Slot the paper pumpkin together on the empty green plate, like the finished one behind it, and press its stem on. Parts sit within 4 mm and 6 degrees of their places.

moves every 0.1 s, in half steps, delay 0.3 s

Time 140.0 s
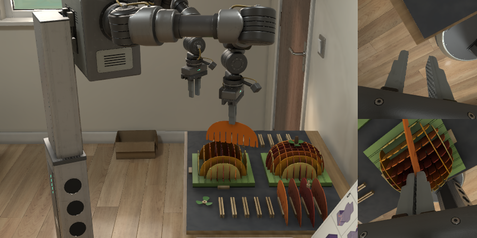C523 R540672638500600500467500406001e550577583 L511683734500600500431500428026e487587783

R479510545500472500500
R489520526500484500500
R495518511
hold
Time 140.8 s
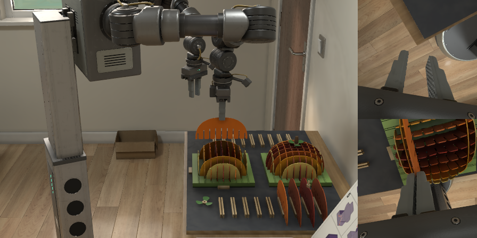C523 R533675653500600500498500400001e554581602 L511683734500600500431500428026e487587783

R502508498
R502516498
R500522498
R498524500e501512506
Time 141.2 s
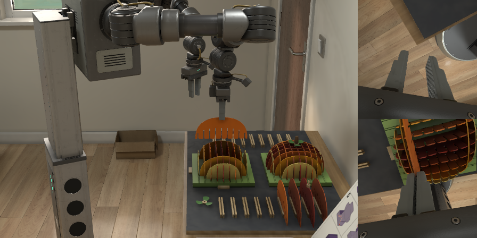C523 R533675653500600500498500400001e554581602 L511683734500600500431500428026e487587783

R498530500
R500536500
R500542500
R500546500
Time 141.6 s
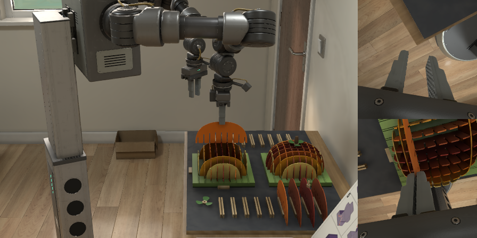C523 R533680653500600500498500400001e554583603 L511683734500600500431500428026e487587783

R502546500
R500544498
R500540500
R500534500
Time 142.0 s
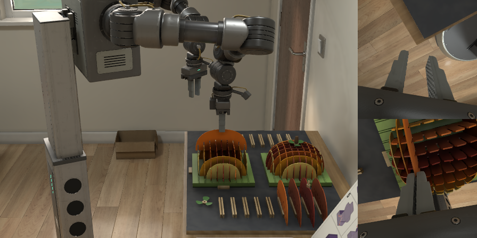C523 R533688653500600500498500400001e554589604 L511683734500600500431500428026e487587783

R500522498
hold
hold
hold
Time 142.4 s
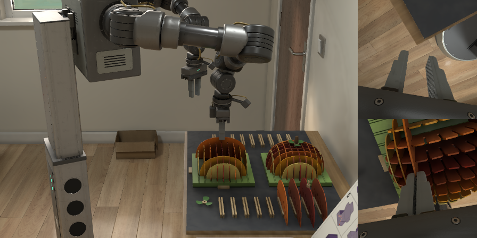C523 R533695653500600500498500400001e553595604 L511683734500600500431500428026e487587783

R500500500500500500512
hold
hold
hold
hold
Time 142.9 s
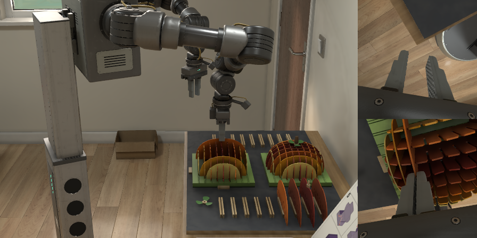C523 R533696653500600500498500400001e553596604 L511683734500600500431500428026e487587783

R498490500
R498480502
R500482514
R501494524
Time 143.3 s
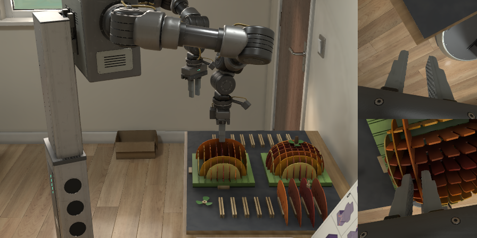C523 R533696653500600500498500400013e553596604 L511683734500600500431500428026e487587783

R500508520
R499518508
R500522500
R500522498
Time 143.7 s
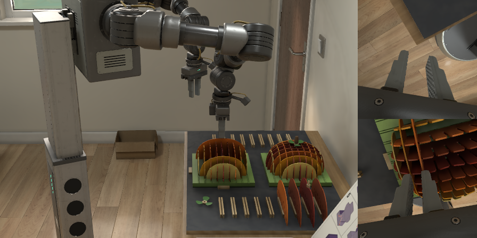C523 R533693656500600500498500400013e553594606 L511683734500600500431500428026e487587783

hold
R498508500
hold
hold
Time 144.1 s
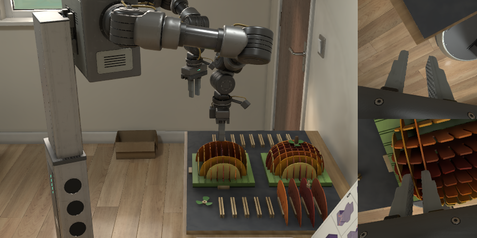C523 R533697656500600500498500400013e553597607 L511683734500600500431500428026e487587783

hold
R500488498e502482502
R502472496500502500500e504472498
R513464478500514500500
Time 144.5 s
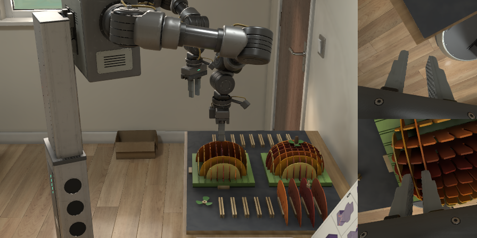C523 R533697656501600500498500400013e553597607 L511683734500600500431500428026e487587783

R525472455500526500513
R533484438500536502500
R538494431500540500500
R538500431500540500500
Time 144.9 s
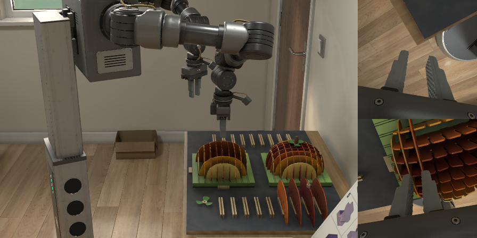C523 R535692654500600500492500400013e554593606 L511683734500600500431500428026e487587783

R538500431500540500500
R536500433500540500500
R536498433500540500500e480488434
R536500433500540500500
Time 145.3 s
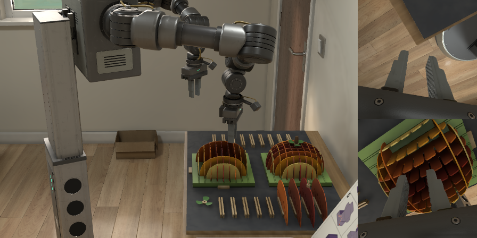C523 R543691640500600500465500406026e552591590 L511683734500600500431500428026e487587783

R540500431500540500500
R538500433500540500500
R538500433500540500500
R538500433500542500500
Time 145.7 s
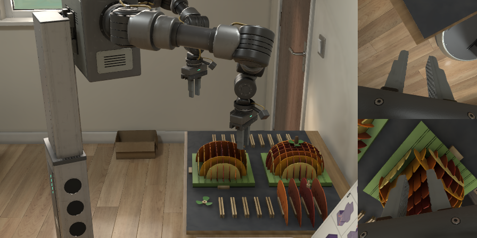C523 R550690626500600500440500420026e547589575 L511683734500600500431500428026e487587783

R536500433498540500500
R536500433498540500500
R536500433500540500500
R538500433500540498500e480492468
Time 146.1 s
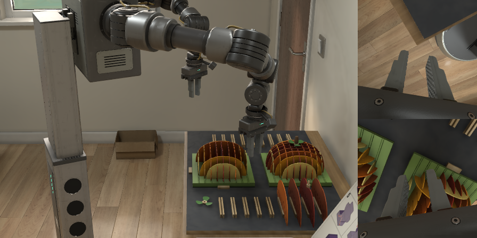C523 R558690612500600500419500441026e542589564 L511683734500600500431500428026e487587783

R538500431500540498500
R538498433500540500500
R536500433500540500500
R537506435500540500500
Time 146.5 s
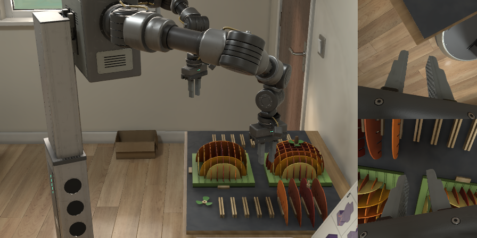C523 R566691598500600500406500466026e537589556 L511683734500600500431500428026e487587783

R533516440500536500500
R523526459500524500500
R512534478498512500500
R503522496
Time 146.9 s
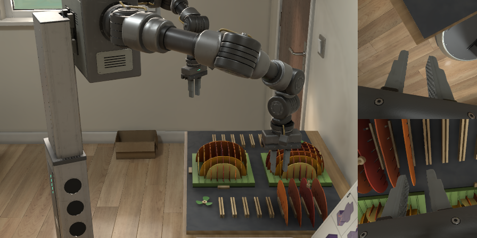C523 R573691584500600501400500494026e534589552 L511683734500600500431500428026e487587783

hold
R498500502
hold
hold
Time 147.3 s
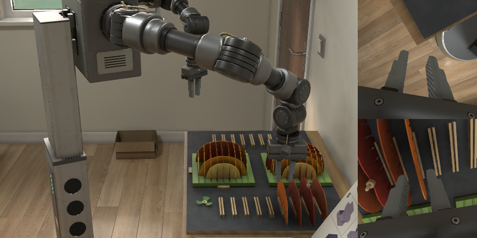C523 R576697580499600500400499502026e534592553 L511683734500600500431500428026e487587783

hold
R502512500500500500490
R500524500
R500532500
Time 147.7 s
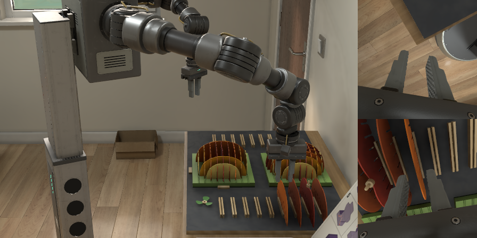C523 R575697580500600500400500502026e534592553 L511683734500600500431500428026e487587783

R500530500
R500518500
R500506502
hold
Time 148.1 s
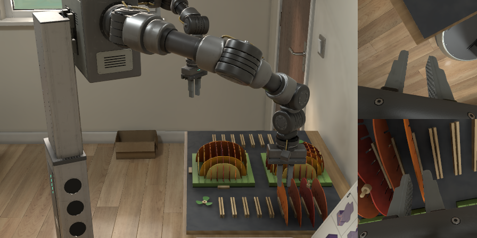C523 R576701580499600500400499502016e535594554 L511683734500600500431500428026e487587783

R498500500500500498484
hold
hold
hold
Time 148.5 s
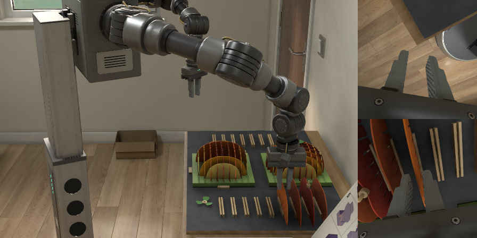C523 R576703580500600500400500502016e535595555 L511683734500600500431500428026e487587783

hold
hold
R500482500
R500460500
R500430502500498500500e494460485
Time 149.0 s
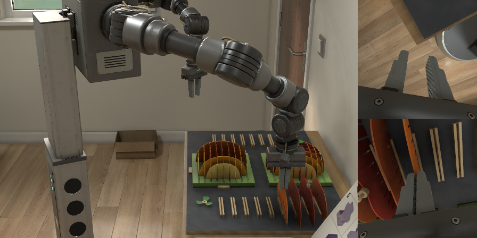C523 R576703580500600500400500502001e535595554 L511683734500600500431500428026e487587783

R495404505500496500500
R486394516500486500500
R477400527500476500500
R470422536500468502500
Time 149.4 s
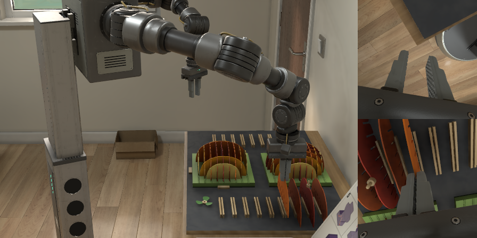C523 R576693581500600500400500501001e534591552 L511683734500600500431500428026e487587783

R465448543500464502500
R463472545500460502500
R463486547500460500500
R463494545500460500500
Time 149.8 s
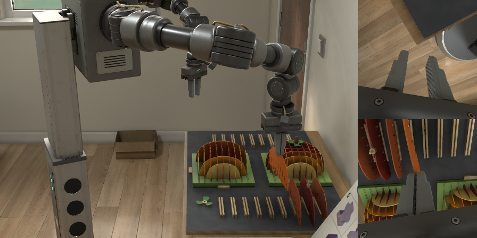C523 R571675586500600500401500484001e531583548 L511683734500600500431500428026e487587783

R461498547500460500500e512494517
R461500547500460500500e514494516
R461500547500460500500e517492522
R461500545500460502500
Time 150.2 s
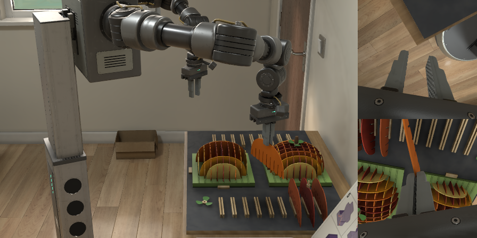C523 R563672595500600500410500456001e531581549 L511683734500600500431500428026e487587783

R461500545500460502500
R461500545500460500500
R461500545500460500500
R461500545500460500500
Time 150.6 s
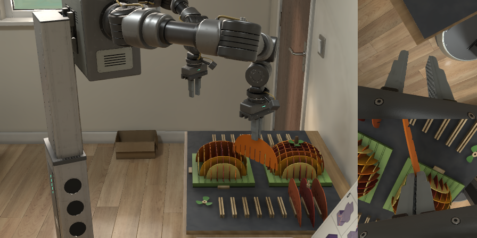C523 R555672605500600500426500433001e535580553 L511683734500600500431500428026e487586783

R461500547500460502500
R463498547500460500500
R463498547500460500500
R463500545500462500500e524498547
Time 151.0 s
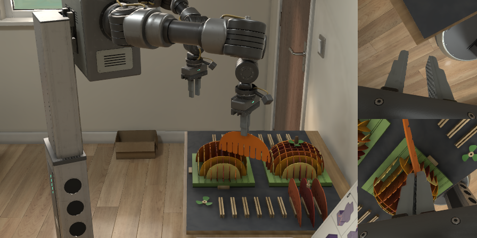C523 R547672614500600500448500415001e539580558 L511683734500600500431500428026e487587783

R461500545502462502500e522496548
R461500545502460502500
R463500545500462500500e525488557
R472512532500472500500e519490556
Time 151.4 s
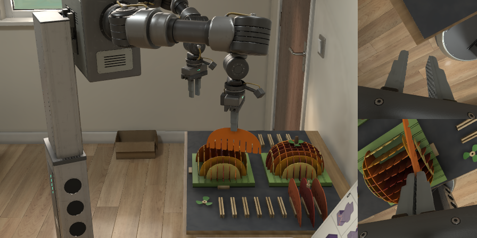C523 R540672623500600500473500404001e544580567 L511683734500600500431500428026e487587783

R484518520500482500500
R493516507
hold
hold
